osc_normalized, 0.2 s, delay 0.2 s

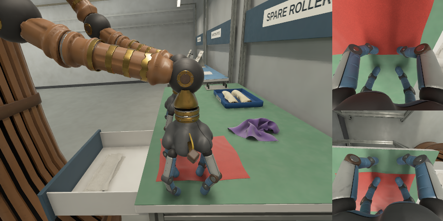R 674 -229 840, 0 -4 -100, -74 67 -3, 77, tips 0 -48 179, 48 0 179, 0 48 179, -48 1 179. L 660 49 840, 0 5 -100, -67 -74 -3, 77, tips 0 48 179, 48 0 179, 0 -48 179, -49 0 179. Base. Camera 660 -610 1186, -9 93 -34, 100 7 -7

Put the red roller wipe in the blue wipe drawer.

[0.006, 0.011, -0.002, 0.000, 0.000, 0.000, 0.33, 0.000, 0.010, -0.001, -0.008, 0.000, 0.000, -0.002, -0.009, 0.000, 0.008, 0.001, 0.000, 0.002, -0.013, 0.002, 0.000, 0.000, 0.000, 0.34, 0.000, -0.007, -0.003, -0.010, 0.001, -0.003, 0.000, 0.008, -0.004, 0.010, 0.000, -0.003, 0.000, 0.000, 0.000]
